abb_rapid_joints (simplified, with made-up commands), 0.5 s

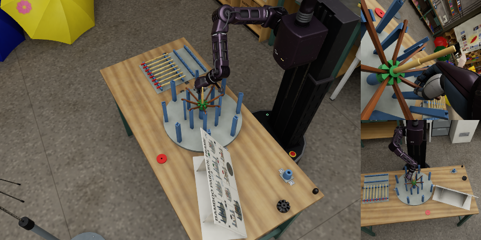R joints 110 5 -132 96 72 -71 104, 532 -38 149, -7 -28 -96, 97 -25 0, 3, tips 12 30 104, 20 46 106, 5 47 105, -8 35 51, -18 34 47. Torso joints 662. Base. Camera 889 922 1310, -14 -57 -81, -95 31 -6
MoveAbsJ [109.7,5.2,-132.4,95.5,71.6,-71.4,104.3], v10, fine, tool0;
g_MoveTo 3.2;
Set_thumb [12.0,30.4,104.3];
Set_index [19.8,45.9,105.5];
Set_middle [5.1,46.6,105.5];
Set_ring [-8.0,34.5,51.5];
Set_little [-18.3,34.0,46.6];
Set_torso [662.1];
Set_base [0.0,0.0,0.0];

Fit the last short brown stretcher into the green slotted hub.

MoveAbsJ [109.6,5.1,-132.4,95.3,71.5,-71.4,104.2], v10, fine, tool0;
g_MoveTo 15.7;
Set_thumb [11.9,24.7,104.5];
Set_index [19.9,52.2,105.7];
Set_middle [5.1,52.9,105.7];
Set_ring [-8.1,34.5,53.5];
Set_little [-18.3,33.5,48.1];
Set_base [0.1,-0.2,0.0];
